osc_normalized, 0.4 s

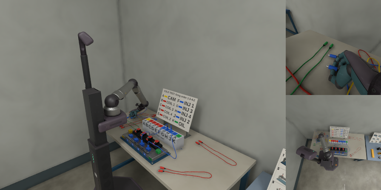R 433 308 5, -49 -10 -87, -21 98 0, 1, tips 18 34 106, 19 56 108, 7 44 67, -10 40 59, -21 40 54. Base. Camera -528 -1233 903, 56 76 -32, 80 -60 -4

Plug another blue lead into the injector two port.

[0.001, -0.001, 0.156, 0.000, 0.000, 0.000, 1.00, 0.000, -0.037, 0.027, -0.006, 0.032, 0.035, 0.000, 0.007, -0.018, 0.001, 0.005, -0.017, -0.003, 0.008, -0.016, 0.000, 0.000, 0.000]
